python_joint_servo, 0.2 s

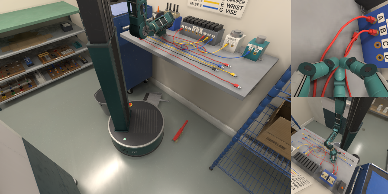R joints -51 -4 97 45 -85 14, 224 388 897, 15 80 -57, 91 12 41, 1, tips 0 -9 154, 6 4 154, -8 5 154. Torso joints 789. Base. Camera 162 -794 1391, -5 69 -72, 100 4 -3
arm.servo_j([-0.886, -0.074, 1.694, 0.781, -1.480, 0.240])
arm.gripper.move(0.001)
arm.move_thumb(0.000, -0.009, 0.154)
arm.move_index(0.006, 0.004, 0.154)
arm.move_middle(-0.008, 0.005, 0.154)
torso.move(0.789)
base.move(0.000, 0.000, 0.000)

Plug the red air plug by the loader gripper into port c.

arm.servo_j([-0.888, -0.073, 1.689, 0.780, -1.478, 0.242])
arm.gripper.move(0.000)
arm.move_thumb(0.000, -0.002, 0.151)
arm.move_index(-0.002, -0.001, 0.149)
arm.move_middle(0.001, 0.000, 0.149)
